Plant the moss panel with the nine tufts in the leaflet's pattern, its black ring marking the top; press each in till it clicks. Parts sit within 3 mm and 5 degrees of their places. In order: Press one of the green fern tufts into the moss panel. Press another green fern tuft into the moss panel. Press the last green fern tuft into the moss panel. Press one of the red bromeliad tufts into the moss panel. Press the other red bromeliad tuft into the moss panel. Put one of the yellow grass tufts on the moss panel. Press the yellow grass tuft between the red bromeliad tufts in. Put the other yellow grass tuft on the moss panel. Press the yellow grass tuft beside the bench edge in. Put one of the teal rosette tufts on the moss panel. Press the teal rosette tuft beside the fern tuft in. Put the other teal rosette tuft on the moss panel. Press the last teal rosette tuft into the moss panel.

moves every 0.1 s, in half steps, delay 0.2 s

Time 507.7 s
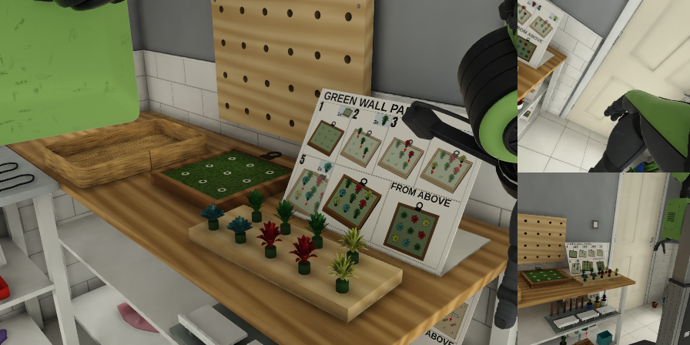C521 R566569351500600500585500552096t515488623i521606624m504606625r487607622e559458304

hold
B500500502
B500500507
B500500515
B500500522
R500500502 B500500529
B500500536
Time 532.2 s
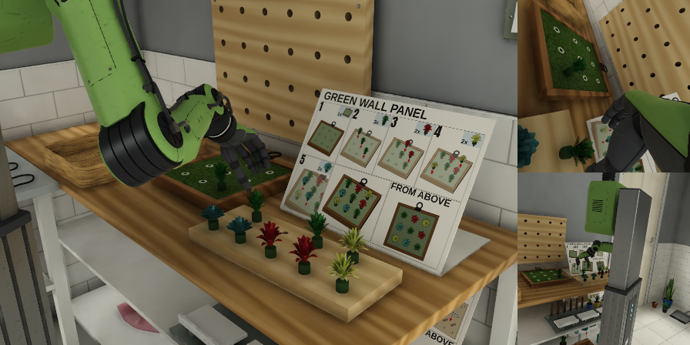C521 R498607514540592496520496598069t515505624i521588626m504589625r487589622e465554419

hold
hold
R500526500500498500500t500505500i500497500m500496500r500496500
R500552500500496500500t500506500i500496500m500495500r500495500
R500564500500496500500m500495500r500495500
R500564500500496500500t500505500i500496500m500495500r500495500
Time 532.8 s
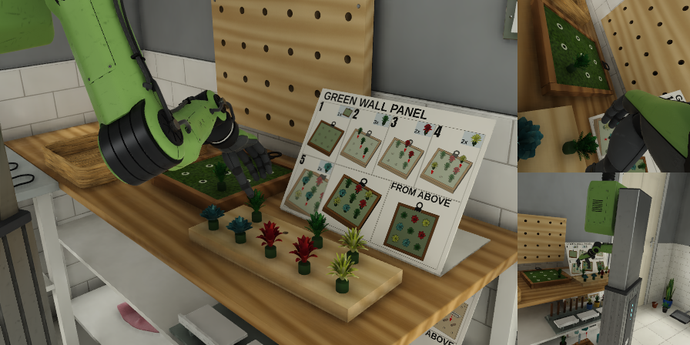C521 R498611513540592496519496598065t515507624i521587626m504587625r487587622e462556420

R498552500500496500500t500504500i500496500m500495500r500495500
R498536500t500504500i500496500m500495500r500495500
R500518500t500504500i500496500m500495500r500495500
Rt500504500i500495500m500495500r500495500
Rt500504500i500495500m500495500r500495500
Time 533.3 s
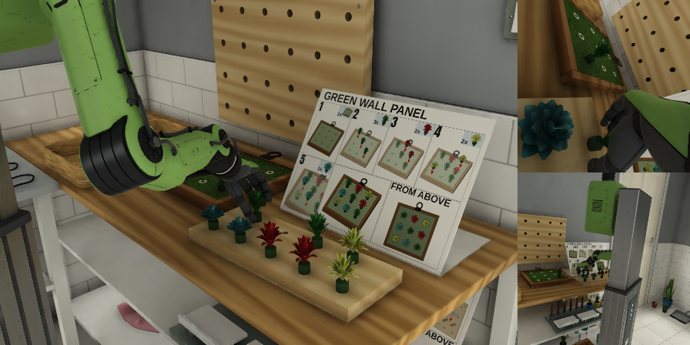C521 R498624513540592497516496599052t515514624i521581626m504579625r487580622e456560423

Rt500504500i500494500m500495500r500495500
Rt500504500i500494500m500495500r500495500
Rt500504500i500494500m500495500r500495500
Rt500504500i500494500m500495500r500495500
Rt499504500i500494500m500495500r500495500
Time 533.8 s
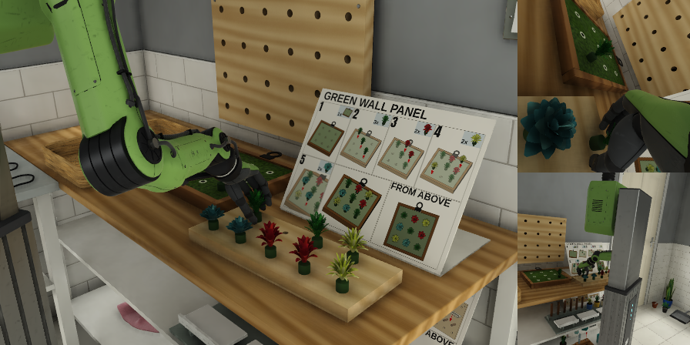C521 R498625513540592497516496599037t516520624i521572626m504571625r487571622e456560423

Rt499504500i500494500m500495500r500495500
Rt500504500i500494500m500495500r500495500
Rt500505500i500494500m500495500r500495500
Rt500505500i500493500m500495500r500495500
Rt500505500i500493500m500495500r500495500
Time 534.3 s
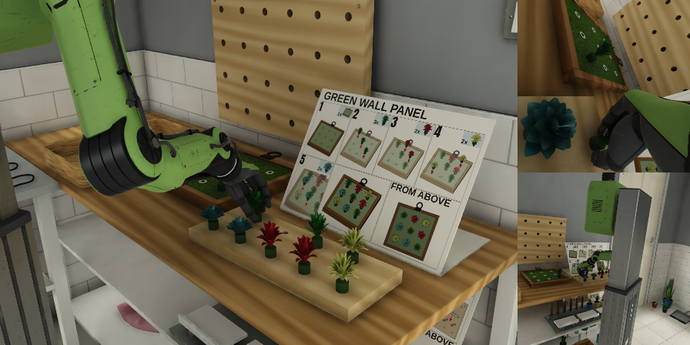C521 R498625513540592497516496599022t515526624i521563626m504563625r487563622e456560423

Rt500500499i500499499m500495500r500495500
Rm500494500r500495500
Rt500507499i500493498m500499499r500493500
Rt501514497i500489497m500499498
Rt501519496i500487497m500497498r500497499
